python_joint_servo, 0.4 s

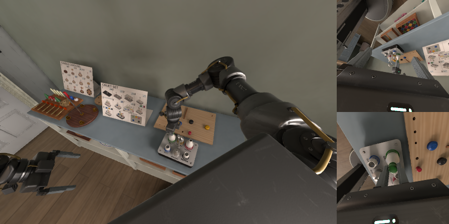R joints 84 31 -118 106 -61 -14 -57, 451 -231 156, 1 0 -100, 65 -76 0, 23. L joints 102 63 -119 126 -44 15 55, 389 249 320, -7 -57 -82, 99 -13 0, 110. Torso joints 891. Base. Camera 119 -34 813, 58 -29 -76, -45 -89 0
right.servo_j([1.464, 0.536, -2.060, 1.857, -1.067, -0.241, -1.001])
right.gripper.move(0.023)
left.servo_j([1.779, 1.102, -2.074, 2.204, -0.760, 0.253, 0.967])
left.gripper.move(0.110)
torso.move(0.891)
base.move(0.000, 0.000, 0.000)

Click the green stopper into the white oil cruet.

right.servo_j([1.462, 0.537, -2.060, 1.858, -1.064, -0.245, -1.002])
right.gripper.move(0.037)
left.servo_j([1.779, 1.103, -2.074, 2.204, -0.760, 0.254, 0.967])
